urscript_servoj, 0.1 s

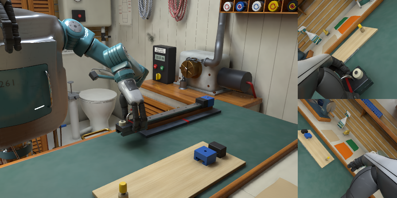R joints 135 40 -78 124 94 -100 84, 409 -129 326, 0 0 -100, 100 0 0, 96, tips 15 -12 123, 21 106 124, 4 106 125. L joints 51 42 -42 129 37 -93 46, 487 175 60, 1 0 -100, -98 20 -1, 38, tips 15 -17 124, 24 -71 125, 7 -71 126. Torso joints 239. Camera 1001 -343 391, -62 72 -32, 75 66 1
servoj([2.3560, 0.7020, -1.3547, 2.1635, 1.6448, -1.7433, 1.4651]) # right
rq_move(0) # right
set_thumb([0.015, -0.012, 0.123]) # right
set_index([0.021, 0.106, 0.124]) # right
set_middle([0.004, 0.106, 0.125]) # right
servoj([0.8926, 0.7376, -0.7317, 2.2464, 0.6447, -1.6156, 0.7978]) # left
rq_move(153) # left
set_thumb([0.015, -0.017, 0.124]) # left
set_index([0.024, -0.071, 0.125]) # left
set_middle([0.007, -0.071, 0.126]) # left
set_torso([0.239])

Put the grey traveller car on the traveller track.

servoj([2.3555, 0.7021, -1.3556, 2.1636, 1.6436, -1.7435, 1.4646]) # right
servoj([0.8345, 0.8189, -0.6884, 2.3345, 0.6794, -1.6131, 0.8176]) # left
rq_move(194) # left
set_thumb([0.016, -0.040, 0.119]) # left
set_index([0.023, -0.060, 0.122]) # left
set_middle([0.006, -0.059, 0.122]) # left
